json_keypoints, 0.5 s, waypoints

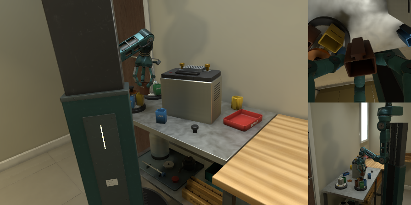R 198 -183 164, -16 19 -97, -98 7 18, 36, tips 0 -33 152, 30 17 152, -11 6 149. Base. Camera -878 -137 470, 93 -9 -36, -12 -99 -9
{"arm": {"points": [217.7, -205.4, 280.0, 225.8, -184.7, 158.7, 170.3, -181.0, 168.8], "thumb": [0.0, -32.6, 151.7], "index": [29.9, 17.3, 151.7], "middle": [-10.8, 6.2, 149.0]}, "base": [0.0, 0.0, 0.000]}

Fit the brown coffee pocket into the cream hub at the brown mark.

{"arm": {"points": [327.2, -213.2, 292.3, 337.2, -202.6, 171.5, 297.1, -193.0, 176.1], "thumb": [0.0, -22.6, 148.3], "index": [16.7, 9.3, 147.2], "middle": [-7.8, 4.2, 148.0]}, "base": [-0.3, 0.0, 0.000]}
